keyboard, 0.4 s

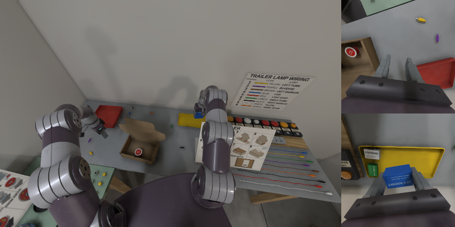R 228 743 627, 0 100 9, -100 1 -7, 68. L -443 690 415, 0 100 1, -83 0 55, 42. Base. Camera 852, 0 76 65, 100 0 0

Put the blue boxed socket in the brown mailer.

R> a62 r60 s64 k2 q4 l1 x13
